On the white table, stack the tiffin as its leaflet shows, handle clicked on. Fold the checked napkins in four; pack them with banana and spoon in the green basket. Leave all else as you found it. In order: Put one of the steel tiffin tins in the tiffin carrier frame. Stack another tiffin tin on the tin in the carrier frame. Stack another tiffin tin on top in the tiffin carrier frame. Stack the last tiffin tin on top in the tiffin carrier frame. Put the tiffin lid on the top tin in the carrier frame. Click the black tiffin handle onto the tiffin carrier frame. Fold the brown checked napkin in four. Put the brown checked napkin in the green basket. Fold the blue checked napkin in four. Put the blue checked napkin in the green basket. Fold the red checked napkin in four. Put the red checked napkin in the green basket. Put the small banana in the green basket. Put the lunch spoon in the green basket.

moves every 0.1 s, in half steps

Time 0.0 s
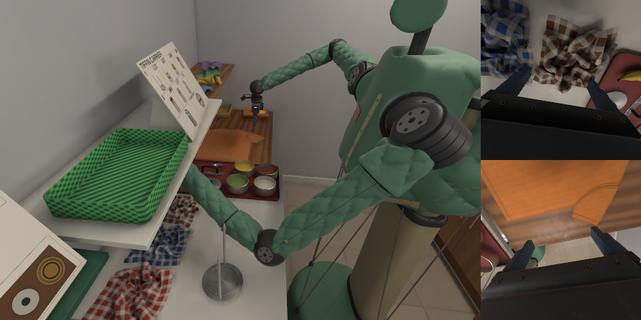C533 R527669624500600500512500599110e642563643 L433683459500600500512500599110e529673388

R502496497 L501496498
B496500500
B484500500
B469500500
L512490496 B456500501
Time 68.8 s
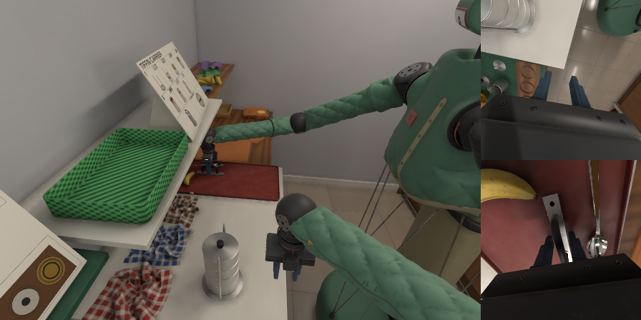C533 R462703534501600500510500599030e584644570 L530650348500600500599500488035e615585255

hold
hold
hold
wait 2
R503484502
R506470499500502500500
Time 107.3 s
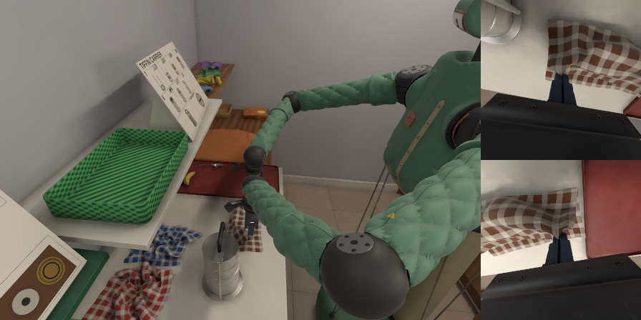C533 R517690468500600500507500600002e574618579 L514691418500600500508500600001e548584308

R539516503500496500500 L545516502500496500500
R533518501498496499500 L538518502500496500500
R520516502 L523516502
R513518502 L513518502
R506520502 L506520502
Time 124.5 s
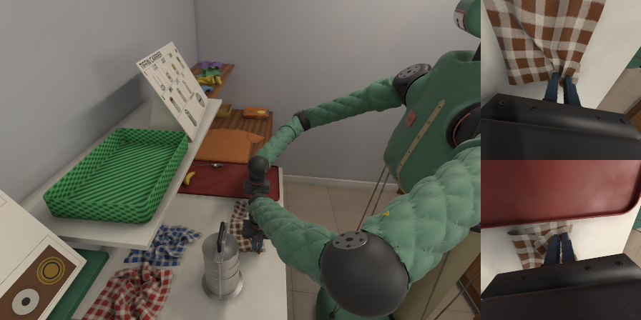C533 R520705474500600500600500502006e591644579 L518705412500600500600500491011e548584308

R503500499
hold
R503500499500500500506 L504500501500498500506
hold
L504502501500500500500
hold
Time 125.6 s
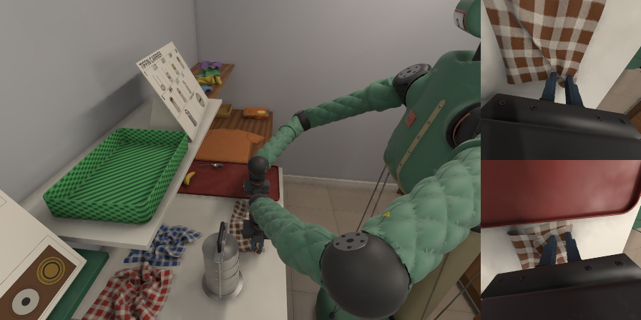C533 R520705474500600500600500502024e591644578 L519705412500600500600500491023e548584308

hold
L502500501500500500500
hold
hold
hold
R504500501500500500503 L503502499500500500503
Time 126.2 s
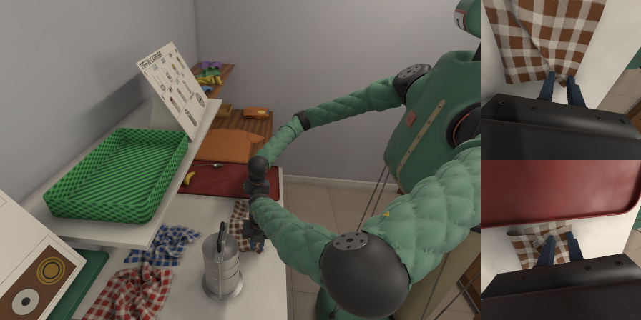C533 R520705474500600500600500502024e591644578 L518705412500600500600500491023e548585308

hold
hold
R502500501
hold
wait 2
R502488501 L502488501
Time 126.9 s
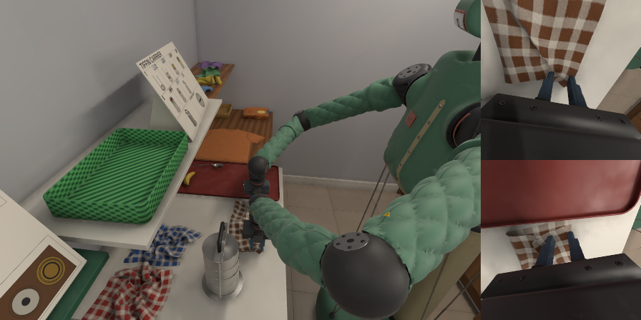C533 R521705474500600500600500502026e591644578 L519705412499600501600501491026e548585308

R502476501 L503476502
R502464497500498500497 L504466505498498499497e494482505
R503464495500496500500 L505464506500496500500
R505474496500486500503 L505474506500488500500
R504488498500476500505 L505488503500478500505
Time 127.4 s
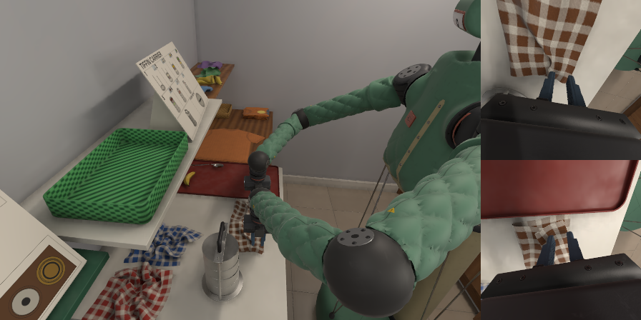C533 R521699473500600500600500509024e589642579 L519699413500600500600500497023e548581307

R504494498500468500500 L502494504500472500500
R502496497500464500500 L502496504500470500507
R502494497500464500500 L504496505500468500500
R502494497500464500503 L504496505500468500500e494506508
R505496496500464500500 L505494506500468500500
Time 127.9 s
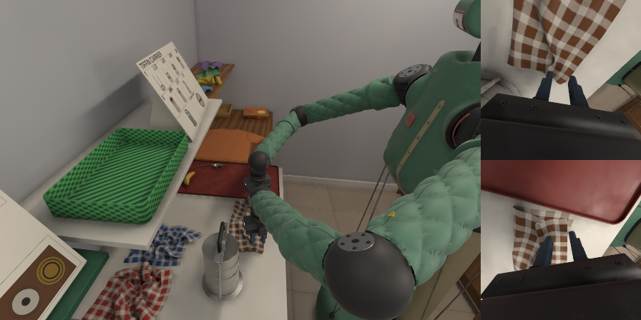C533 R521698472500600500592500539032e586638579 L519698414500600501597500524030e549583306

R505496496500464500500 L504494508500468500500
R503494495499462502500 L505494506500466500500
R503496495500464500503 L504496505500468500504
R503498495500464500500 L505496506500468500500
R502496494500464500500 L504498508500468500504
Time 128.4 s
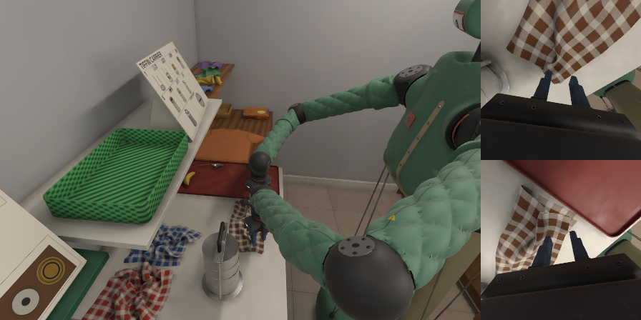C533 R521698470500600500574500567035e584635580 L520698415500600501585500552035e549585306

R503496495500464500500 L504496508500468500500e494510513
R503496495500464500503 L504496508500468500500e493508514
R503496495498464499500 L505496506500468500500
R505496493498464499500 L505498506500468500503
R503496495500464500500 L505496506500468500500
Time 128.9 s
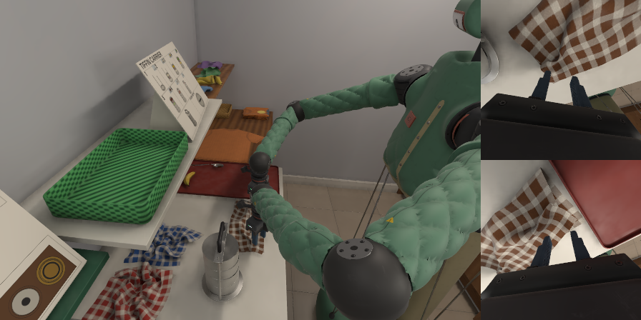C533 R522698468500600500551500586038e581631579 L520698417500600501569499572038e549586307

R503496495500464500503 L504496508500468500500
R503496495500464500500 L504496508500468500500
R505496493499462502500 L504496508498468499503
R505496493499462502500 L507496507498468499500e493510514
R503496495500464500500 L505496506500468500500e494508513
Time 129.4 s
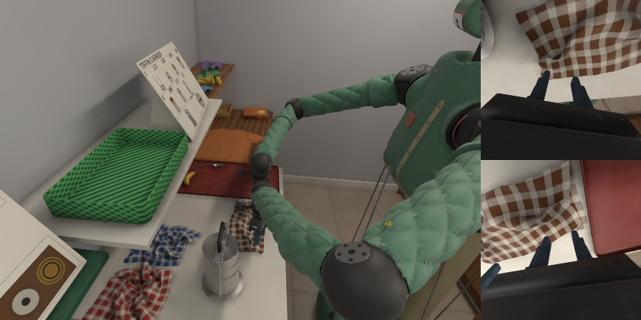C533 R522697467500600500517500599041e579628579 L521697418501600500543500590041e549589307

R503498495500464500500 L505496506499468502500
R502498497500466500503 L504498505500470500500
R501498498500472500500 L504498505500476500500
R503500499500478500500e496504492 L502500504500480500503
R504508498500488500500 L504506505
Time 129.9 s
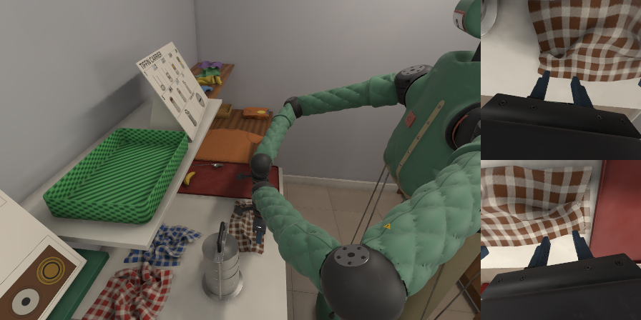C533 R522698466500600500492500600044e577625578 L522698419500600500521500598041e549591307

R504512498 L505512503
R503508499 L503508502
hold
hold
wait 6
R501498503
